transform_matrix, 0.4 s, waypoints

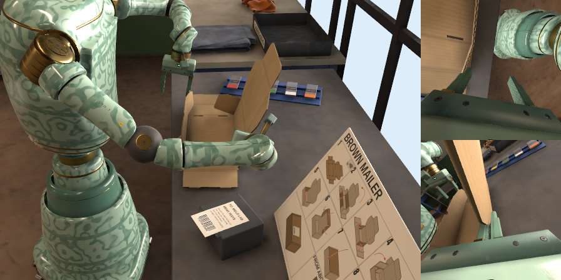R 579 -103 73, -16 92 -36, 95 4 -31, 3. L 326 180 71, -17 -7 -98, -98 -4 18, 80. Base. Camera 555 -1218 794, -6 83 -55, 100 7 0
right matrix: 0.273 0.949 -0.160 0.579 0.396 0.040 0.917 -0.103 0.877 -0.314 -0.364 0.073; gripper: 0.003
left matrix: 0.049 -0.984 -0.173 0.326 -0.997 -0.038 -0.066 0.180 0.058 0.176 -0.983 0.071; gripper: 0.080
base: 0.000 0.000 0.000

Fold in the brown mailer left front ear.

right matrix: 0.269 0.950 -0.157 0.580 0.408 0.036 0.912 -0.103 0.873 -0.310 -0.378 0.073; gripper: 0.000
left matrix: 0.047 -0.999 -0.020 0.378 -0.984 -0.043 -0.171 0.143 0.170 0.028 -0.985 0.071
base: 0.000 0.000 0.001
